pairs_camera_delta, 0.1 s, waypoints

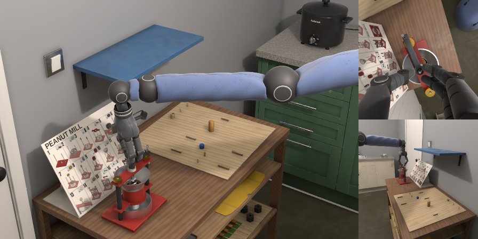R -170 129 1939, 8 82 56, 51 45 -73, 15, tips 0 -20 177, 15 18 178, -15 18 178. Base. Camera 2129, -1 -86 -51

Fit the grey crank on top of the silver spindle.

position x=+0 y=-20 z=-12 rotation rx=-0.3 ry=-0.5 rz=-0.3 grip=+15 thumb thumb_x=+0 thumb_y=-8 thumb_z=+0 index index_x=+0 index_y=+8 index_z=+0 middle middle_x=+0 middle_y=+8 middle_z=+0 | base forward=+0 left=+0 turn_left=+0.0
